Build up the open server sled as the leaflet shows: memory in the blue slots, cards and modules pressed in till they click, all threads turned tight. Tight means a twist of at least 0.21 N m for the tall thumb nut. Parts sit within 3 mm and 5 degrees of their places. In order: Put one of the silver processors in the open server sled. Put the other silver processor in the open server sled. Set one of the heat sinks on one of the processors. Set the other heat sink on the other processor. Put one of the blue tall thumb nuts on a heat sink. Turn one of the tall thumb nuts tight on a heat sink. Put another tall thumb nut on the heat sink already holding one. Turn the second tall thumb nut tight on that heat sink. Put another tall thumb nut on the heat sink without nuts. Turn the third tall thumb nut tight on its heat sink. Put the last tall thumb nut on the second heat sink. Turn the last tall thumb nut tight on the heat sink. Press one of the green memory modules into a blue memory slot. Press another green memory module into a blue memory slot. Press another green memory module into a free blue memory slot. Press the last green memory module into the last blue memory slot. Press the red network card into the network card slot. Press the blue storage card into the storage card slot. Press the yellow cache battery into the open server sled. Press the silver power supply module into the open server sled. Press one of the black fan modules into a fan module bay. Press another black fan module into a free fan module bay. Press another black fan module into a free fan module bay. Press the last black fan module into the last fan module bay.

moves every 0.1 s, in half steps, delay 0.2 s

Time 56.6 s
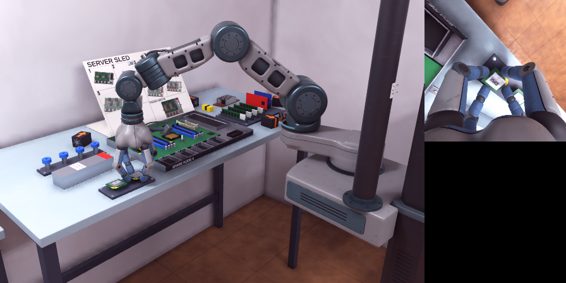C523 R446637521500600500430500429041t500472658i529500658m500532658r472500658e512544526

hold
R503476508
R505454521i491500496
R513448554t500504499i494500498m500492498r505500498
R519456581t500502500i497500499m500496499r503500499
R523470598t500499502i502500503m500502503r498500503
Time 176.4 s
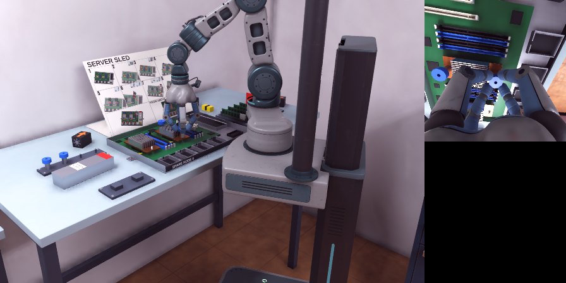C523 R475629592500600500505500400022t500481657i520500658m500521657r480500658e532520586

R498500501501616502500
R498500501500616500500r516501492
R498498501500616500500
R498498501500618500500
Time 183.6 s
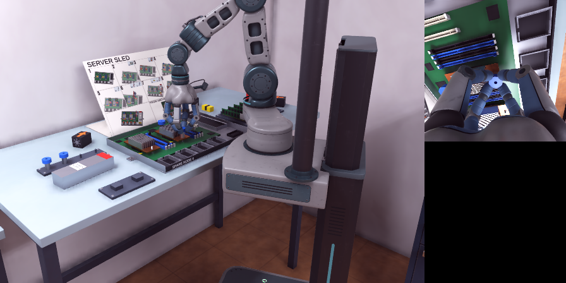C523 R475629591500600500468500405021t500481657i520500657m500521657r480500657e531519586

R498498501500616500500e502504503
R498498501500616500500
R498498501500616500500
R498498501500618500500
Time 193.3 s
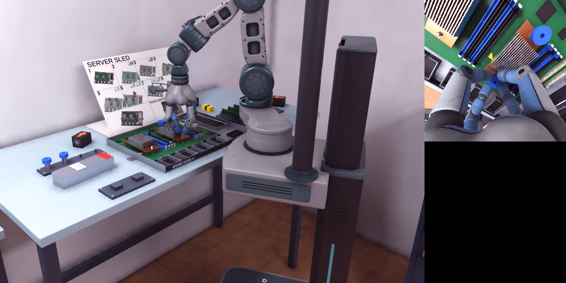C523 R475629591500600500578500562021t500480657i519500657m500520657r479500657e531519585

R501498502500510500500i486501493m499485493r515501493
Ri486501493m499485493r515501493
Ri486501493m499485493r515501493
Rt500507497i489501495m499489495r512501495
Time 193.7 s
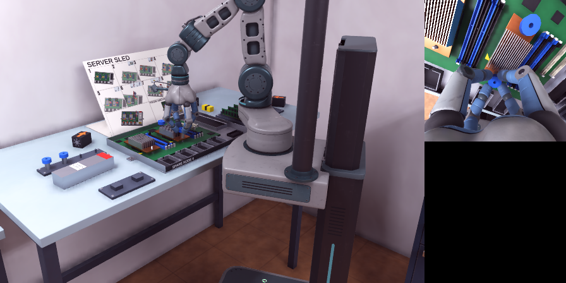C523 R475629591500600500588500548021t500480657i519500657m500520657r479500657e531519585

Rt500502499i496500498m500496498r504500498
Rt500499500i501500500m500501500r499500500
Rt500497500i503500500m500503500r497500500
Rt500496500i504500500m500505500r496500500
hold
Rr499500500
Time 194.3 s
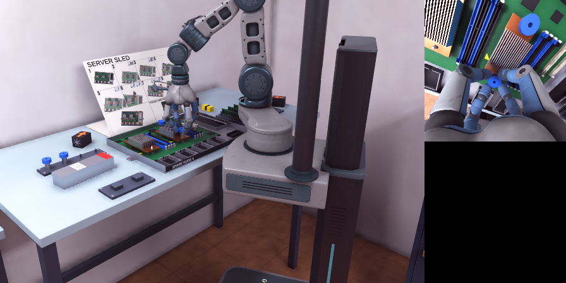C523 R475629592500600500588500547026t500477657i521500657m500522657r476500657e531519585

Rt500499500i503500500m500502500r499500500
R499496498t500499500i503500500
R495478496500494500500
R484460491500486500500t500497500i503500500m500502500r498500500
R460460481500466500500m500502500
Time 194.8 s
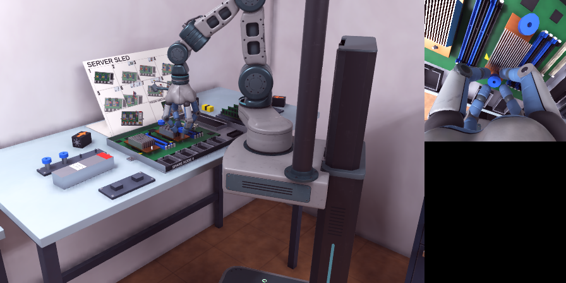C523 R475629592500600500588500547033t500474657i525500657m500526657r474500657e531519585

R435472469500446500500i502500500
R418484461499432498500r499500500
R413492458499428498500
R413496458500428500500
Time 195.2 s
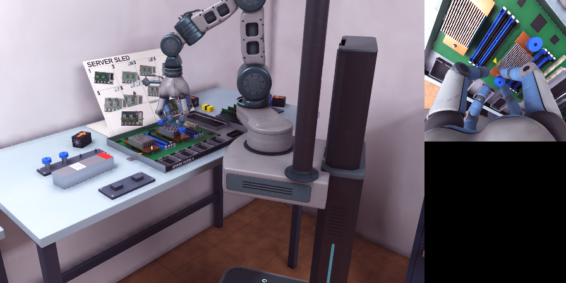C523 R467621588500600500575500566038t500472657i528500657m500528657r472500657e529519584

R415498456501428502500
R416500458501428502500
R416500458500428500500
R414500459498428501500
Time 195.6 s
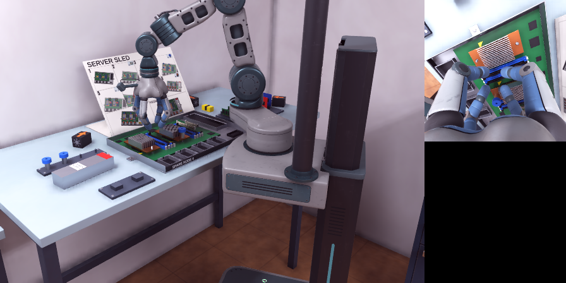C523 R449620579501600500532500595038t500471657i528500657m500528657r472500657e512521581

R413500458498428501500
R414500459500428500500
R413502458501428502500e428534476
R413502458499428503500
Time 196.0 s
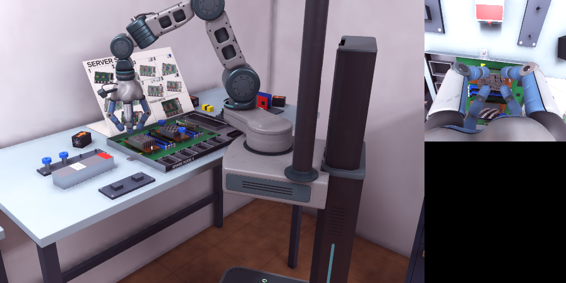C523 R431620571501600500481500598038t500471657i528500657m500528657r472500657e496525577

R416502458498428501500
R416502458498428501500
R414504459500428500500
R414506459501428502500
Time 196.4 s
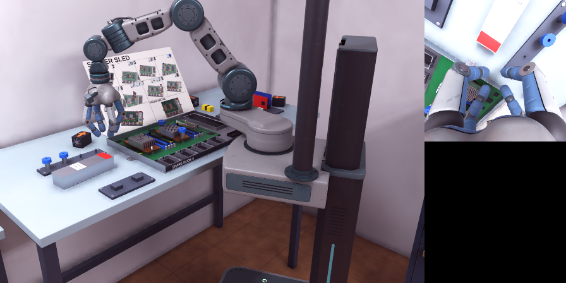C523 R413620562501600500434501575038t500471657i528500657m500528657r472500657e480532571

R416510458499428503500
R420516460498432501500
R429522466500440500500
R449532474501456502500
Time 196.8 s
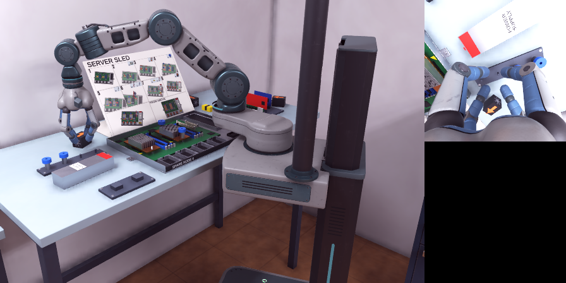C523 R395622554501600500405501532038t500471657i528500657m500528657r472500657e465541564

R473536485499474503500
R491524497499490503500
hold
hold
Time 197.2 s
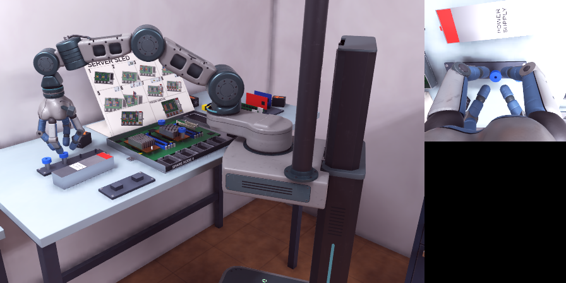C523 R384628548501600500400501500038t500471657i528500657m500528657r472500657e454551558

hold
R501498502500500500500
R501502502
R501506502
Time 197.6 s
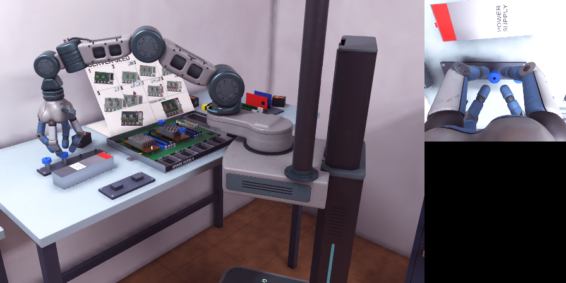C523 R384629548501600500400501499038t500471657i528500657m500528657r472500657e454551558

R501510504
R499512503
R500516500
R500518500
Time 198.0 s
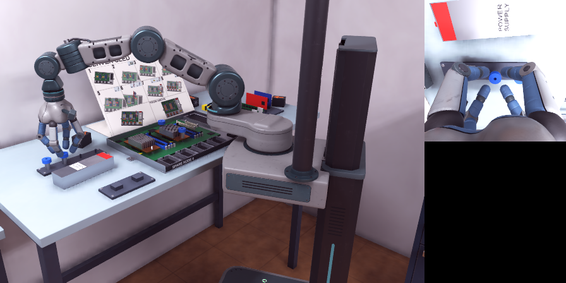C523 R384630549501600500400501499038t500471657i528500657m500528657r472500657e454551559

R501514502
R501510502
hold
hold
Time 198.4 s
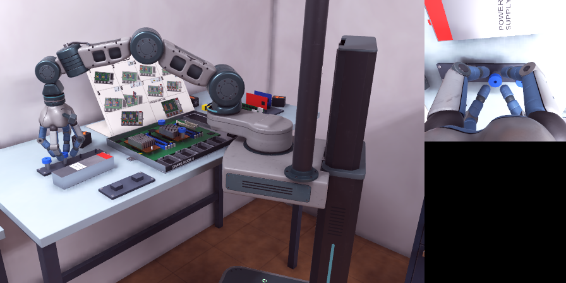C523 R384633549501600500400501499038t500471657i528500657m500528657r472500657e453552559

hold
Rt500504500i495500500m500495500r505500500
hold
Rt500504500m500495500r505500500
Rt500504500i495500500m500495500r505500500
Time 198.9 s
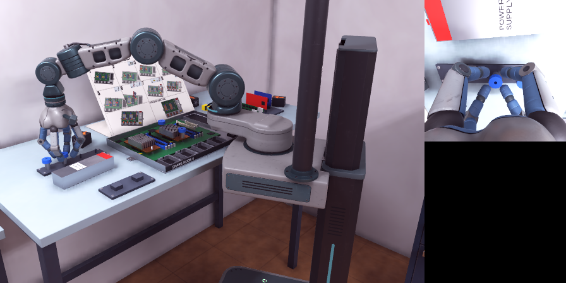C523 R384634549501600500400501499034t500473657i526500657m500526657r474500658e453552559

Rt500504500i495500500m500495500r505500500
Rt500504500i495500500m500495500r505500500
Rt500501500i498500499m500498499r502500499
Rt500504498i493500496m500492496r508500496
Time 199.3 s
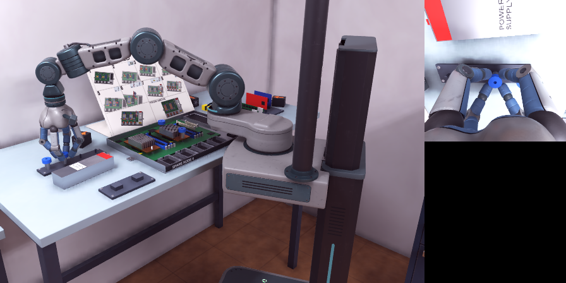C523 R384634549501600500400501499026t500477658i522500658m500522658r478500658e453552559

Rt500507496i487500493m500486493r514500493
Rt500509495i484500492m500484492r516500492
hold
hold
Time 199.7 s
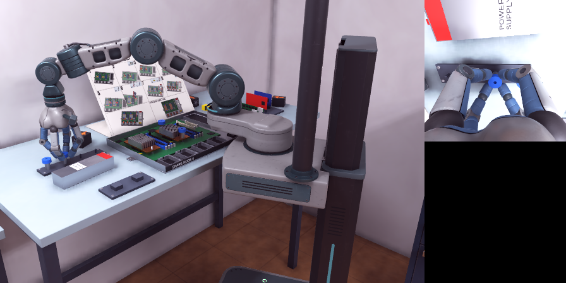C523 R384634549501600500400501499024t500479657i521500657m500521657r479500657e453553559

R504478502500492500500
R509456506500482500500
R524446518500462500500e527476518
R537450530500442500500
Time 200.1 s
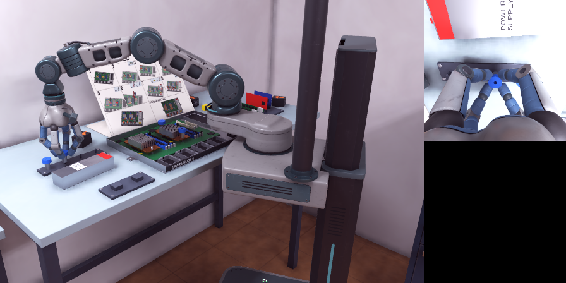C523 R384631549500600500400500495023t500479656i521500657m500521657r479500657e454552559

R547460541500428500500
R554470543499420498500
R556482544499418498500
R556488547500416500500
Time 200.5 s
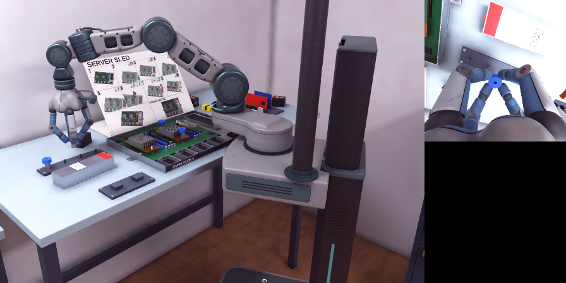C523 R392622555500600500411500454023t500479656i521500657m500521657r479500657e462545564

R556492547500416500500
R556494547499416498500
R556498547501416497500
R556500547502416499500e555488531
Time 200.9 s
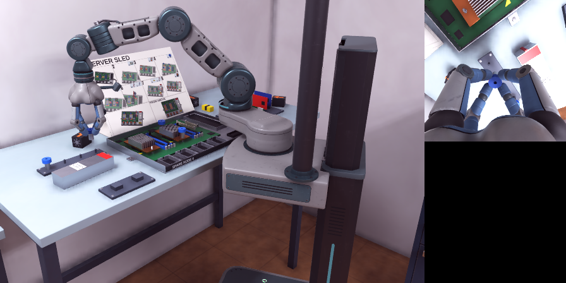C523 R404619565500600500453500412023t500479656i521500657m500521657r479500657e473538571

R558500546500416500500e553488532
R559502547499418498500
R556504547499418498500
R555508545500418500500
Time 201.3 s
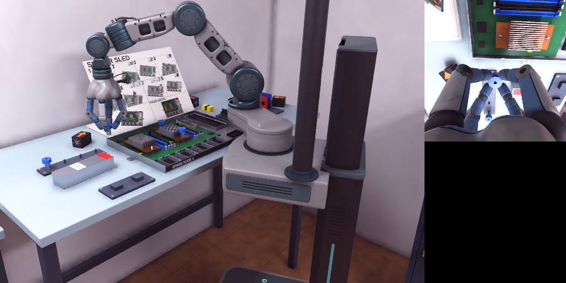C523 R416619575500600500512500401023t500479656i521500657m500521657r479500657e484535578

R553512542500422500500
R547518538500430500500
R532526526502448499500
R518528516502470499500
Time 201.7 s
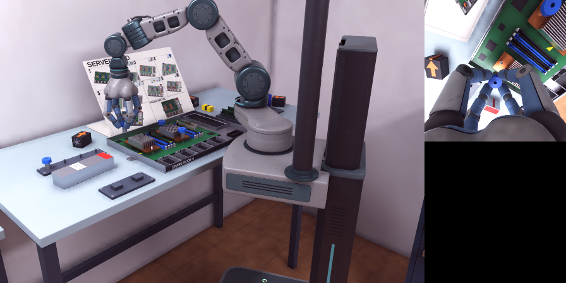C523 R428622584500600500563500423023t500479656i521500657m500521657r479500657e494532583

R507518507500486500500
R501506502
R502500499
hold
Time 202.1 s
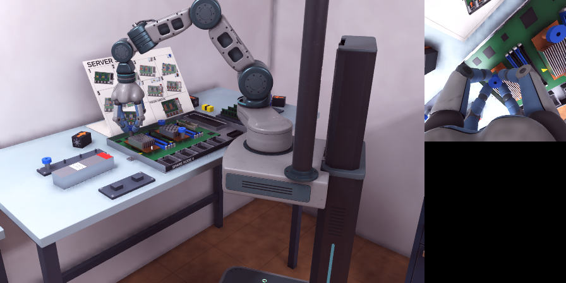C523 R431626587500600500578500437023t500479656i521500657m500521657r479500657e497531585

hold
R500502500
R500508500
R499510498
R500510500
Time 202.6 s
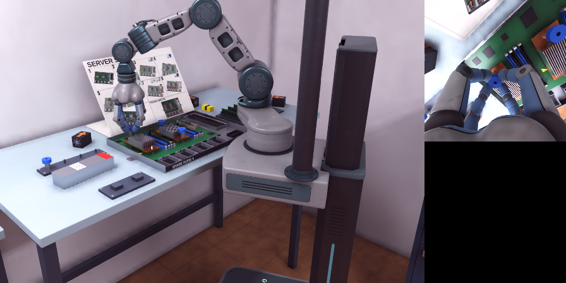C523 R431626586500600500578500437023t500479656i521500657m500521657r479500657e497531585

R500510500
R500510500
R500508500
Rt500507497m500484492
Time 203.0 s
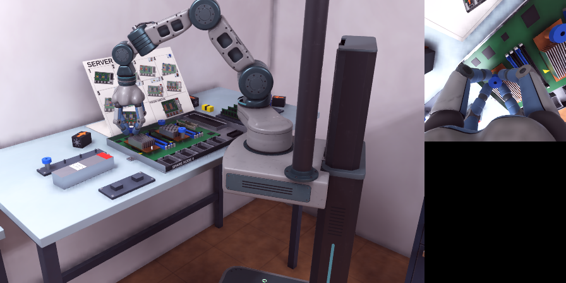C523 R431628586500600500578500437023t500479656i521500657m500521657r479500657e496532585

hold
R500500500
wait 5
R500500500500548500500
R500498500500594500500
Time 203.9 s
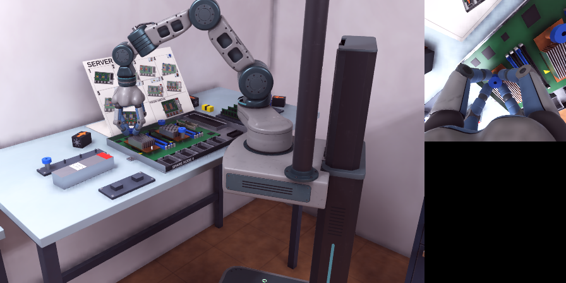C523 R431629586500600500578500437023t500479656i521500657m500520657r479500657e496532585

R500498500500616500500
R500498500500618500500
R500498500500620500500
R500498500500620500500
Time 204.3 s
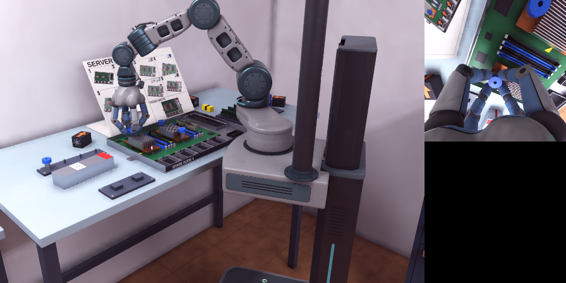C523 R431629586500600500535500406023t500479656i521500657m500520657r479500657e496531585

R500498500500620500500e498504501
R500498500500618500500
R500498500500618500500
R500498500500618500500
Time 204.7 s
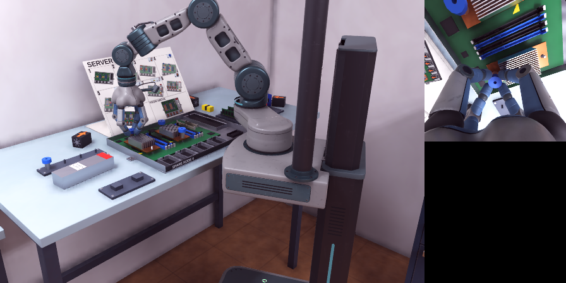C523 R431629586500600500452500412023t500479656i521500657m500520657r479500657e495531584

R500498500500620500500
R500498500500620500500
R502498499500618500500
R502498499500618500500
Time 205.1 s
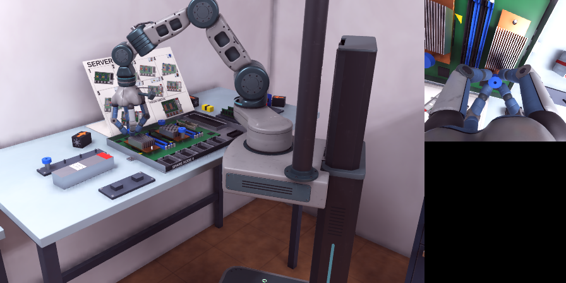C523 R431629587500600500402500478023t500479656i521500657m500520657r479500657e495530584

R501498497500618500500e503502501
R499498498500618500500
R502498499501618502500
R499498498501620502500
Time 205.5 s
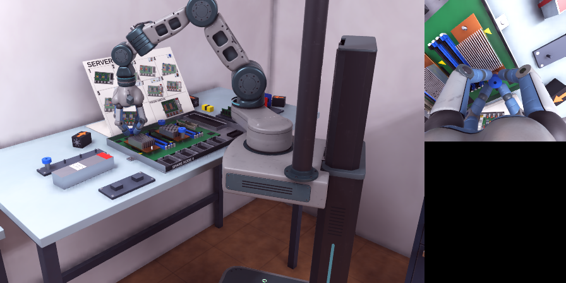C523 R431629587501600500419501559023t500479656i521500657m500520657r479500657e494530584

R499498498500620500500
R499498498500618500500
R499498498501618502500
R499498498501618502500e503498501
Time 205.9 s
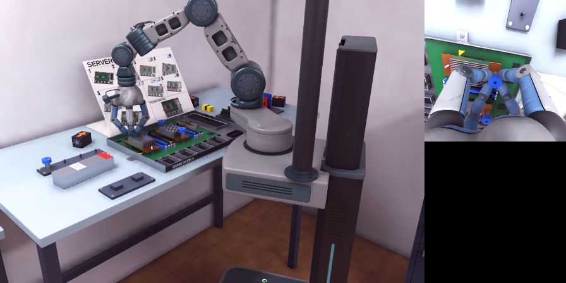C523 R431629587501600500492500600023t500479656i521500657m500521657r479500657e494529584

R499498498500620500500
R499498498500614500500
R499498498501590502500
R499498498501564502500
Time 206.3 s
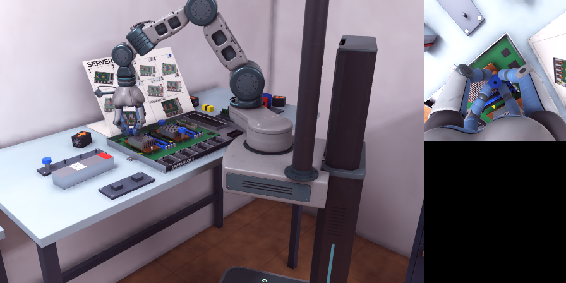C523 R431629587501600500570500572023t500479656i521500657m500521657r479500657e494529584

R499498498500550500500
R499498498500548500500
R499498498500544500500e494492492
R499498498500528500500
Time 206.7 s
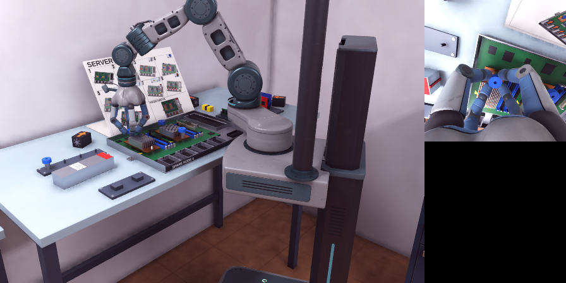C523 R431629586500600500596500526023t500479656i521500657m500521657r479500657e493528583

hold
hold
hold
Rt500503499i492500497m500492497r508500497
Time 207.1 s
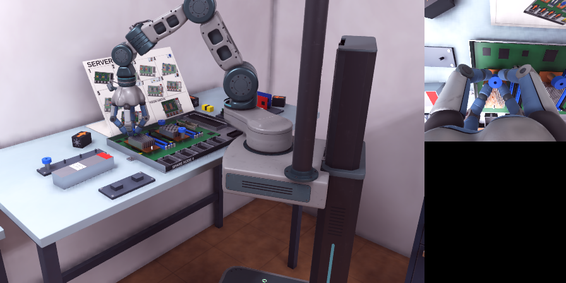C523 R431629586501600500600500505023t500479656i521500657m500521657r479500657e493527582

Rt500499500i499500500m500499500r499500500
Rt500498500i502500500m500502500r498500500
Rt500496500i503500500m500503500r496500500
Rt500497500
Rt500499500
R501500502i501500499m500501499
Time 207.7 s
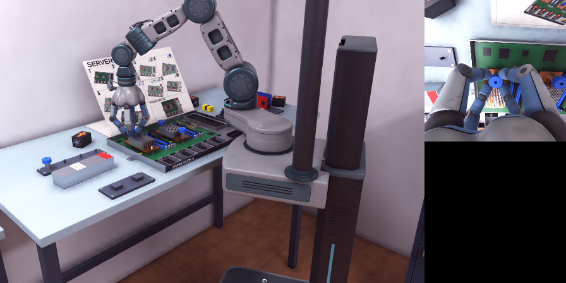C523 R431629586500600500600500506028t500476657i524500658m500523658r477500657e493527582

hold
R501500502500476500500m500502500r499500500
R500500500500430500500t500499500i501500500m500502500r498500500
R500500500500396500500t500498501
R500500500500386500500i501500501
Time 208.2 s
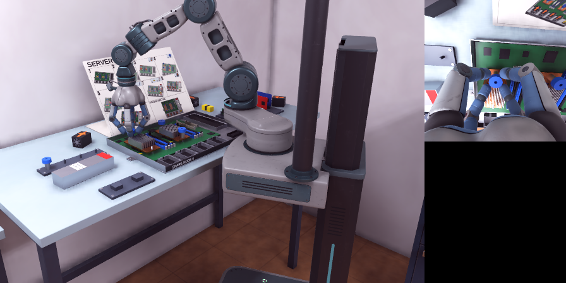C523 R431629586500600500599500512031t500475656i525500657m500525657r475500658e493527582

R500500500500384500500m500501500
R500500500500382500500
R500500500500382500500
R500500500500384500500
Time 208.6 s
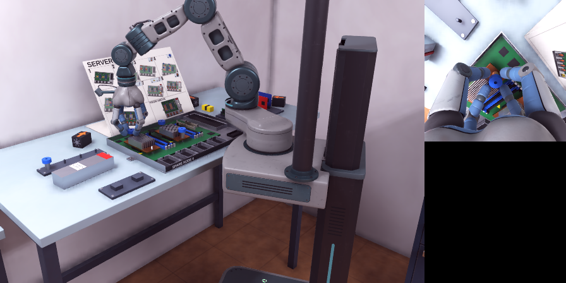C523 R431629586500600500562500578034t500473657i526500657m500526657r473500658e493527582

R501500502499384498500
R500500500499382498500
R500500500500382500500
R500498500498384501500e504508507
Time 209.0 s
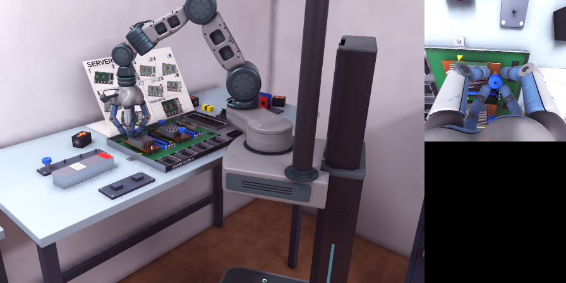C523 R431629586500600500483500599035t500473657i527500658m500527657r473500658e493527583

R500498500500384500500
R500500500500384500500
R499500498500382500500
R500500500499382498500
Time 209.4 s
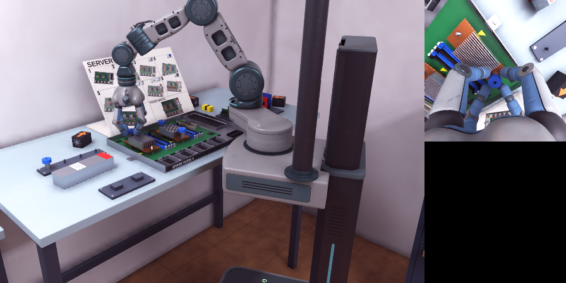C523 R431629586500600500415500553035t500473657i527500658m500527657r473500658e494529583

R501500502499384498500
R500500500500384500500
R500500500500382500500
R500500500500382500500e505508504
